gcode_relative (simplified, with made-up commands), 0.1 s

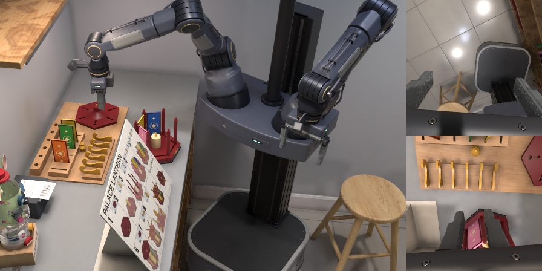R 450 -413 233, -1 0 -100, -79 -62 1, 26. L 344 285 310, 0 0 -100, 0 -100 0, 110. Base. Camera 1508 696 1292, -66 -43 -62, -58 82 5

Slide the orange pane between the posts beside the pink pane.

T1 G91 G1 X20.2 Y-9.8 Z-8.7 A-0.1 B-0.1 C-1.1 S26.2
T2 G91 G1 X-0.1 Y-0.4 Z0.1
